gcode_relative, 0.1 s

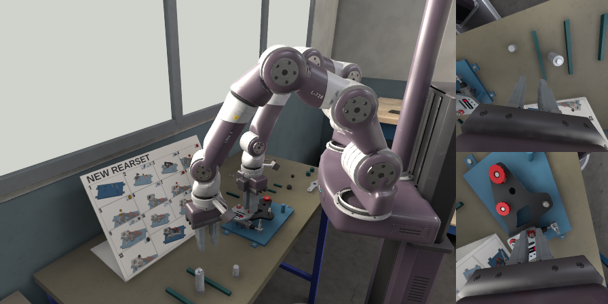R 358 50 77, 0 0 -100, -79 61 0, 18. L 432 277 101, 0 0 -100, 73 68 0, 27. Base. Camera 228 864 623, 23 -89 -39, -97 -25 0

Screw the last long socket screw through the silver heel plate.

T1 G91 G1 X0.0 Y0.0 Z0.0 A0.0 B0.1 C12.9 S17.9
